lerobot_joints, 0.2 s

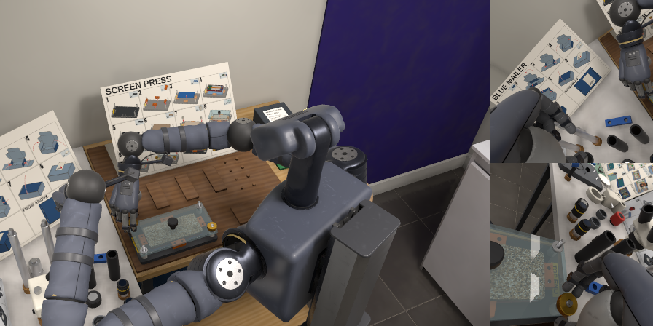R joints 76 1 -82 59 110 -79 -75, 499 112 69, 0 0 -100, -63 78 0, 32, tips 15 23 124, 24 70 126, 7 70 125, -10 41 66, -21 39 60. L joints 128 84 -92 128 97 -84 32, 400 309 321, -1 0 -100, -97 25 0, 14, tips 15 -27 124, 15 -67 125, 6 -43 74, -10 -40 66, -21 -39 60. Torso joints 646. Base. Camera -383 739 1311, 46 -57 -68, -73 -68 7
{"right_j1.pos": 76.4, "right_j2.pos": 0.7, "right_j3.pos": -81.9, "right_j4.pos": 58.9, "right_j5.pos": 109.7, "right_j6.pos": -78.7, "right_j7.pos": -75.3, "right_grip.pos": 33, "right_thumb_x.pos": 14.7, "right_thumb_y.pos": 23.3, "right_thumb_z.pos": 124.1, "right_index_x.pos": 23.5, "right_index_y.pos": 70.4, "right_index_z.pos": 125.8, "right_middle_x.pos": 6.6, "right_middle_y.pos": 70.0, "right_middle_z.pos": 125.1, "right_ring_x.pos": -9.9, "right_ring_y.pos": 40.6, "right_ring_z.pos": 66.1, "right_little_x.pos": -21.5, "right_little_y.pos": 39.3, "right_little_z.pos": 59.6, "left_j1.pos": 127.5, "left_j2.pos": 84.5, "left_j3.pos": -91.6, "left_j4.pos": 128.3, "left_j5.pos": 96.6, "left_j6.pos": -83.9, "left_j7.pos": 31.7, "left_grip.pos": 14, "left_thumb_x.pos": 15.0, "left_thumb_y.pos": -26.6, "left_thumb_z.pos": 124.1, "left_index_x.pos": 15.0, "left_index_y.pos": -67.3, "left_index_z.pos": 125.4, "left_middle_x.pos": 5.9, "left_middle_y.pos": -43.3, "left_middle_z.pos": 73.7, "left_ring_x.pos": -10.1, "left_ring_y.pos": -40.4, "left_ring_z.pos": 66.0, "left_little_x.pos": -21.3, "left_little_y.pos": -38.8, "left_little_z.pos": 59.8, "t1.pos": 646.0, "forward.pos": 0.0, "left.pos": 0.0, "turn_left.pos": 0.0}

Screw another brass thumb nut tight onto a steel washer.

{"right_j1.pos": 77.3, "right_j2.pos": -1.5, "right_j3.pos": -83.0, "right_j4.pos": 55.0, "right_j5.pos": 111.8, "right_j6.pos": -82.1, "right_j7.pos": -81.7, "right_grip.pos": 34, "right_thumb_x.pos": 14.9, "right_thumb_y.pos": 23.2, "right_thumb_z.pos": 124.1, "right_index_x.pos": 23.5, "right_index_y.pos": 70.4, "right_index_z.pos": 125.8, "right_middle_x.pos": 6.6, "right_middle_y.pos": 69.9, "right_middle_z.pos": 125.1, "right_ring_x.pos": -9.9, "right_ring_y.pos": 40.6, "right_ring_z.pos": 65.7, "right_little_x.pos": -21.1, "right_little_y.pos": 39.4, "right_little_z.pos": 59.1, "left_j1.pos": 127.5, "left_j2.pos": 84.3, "left_j3.pos": -91.6, "left_j4.pos": 128.4, "left_j5.pos": 96.6, "left_j6.pos": -83.9, "left_j7.pos": 31.9, "left_grip.pos": 14, "left_thumb_x.pos": 15.2, "left_thumb_y.pos": -26.5, "left_thumb_z.pos": 124.2, "left_index_x.pos": 14.8, "left_index_y.pos": -67.0, "left_index_z.pos": 125.4, "left_middle_x.pos": 5.8, "left_middle_y.pos": -43.2, "left_middle_z.pos": 73.2, "left_ring_x.pos": -10.2, "left_ring_y.pos": -40.4, "left_ring_z.pos": 66.0, "left_little_x.pos": -20.5, "left_little_y.pos": -38.9, "left_little_z.pos": 59.3, "t1.pos": 646.1, "forward.pos": -0.1, "left.pos": 0.0, "turn_left.pos": 0.0}
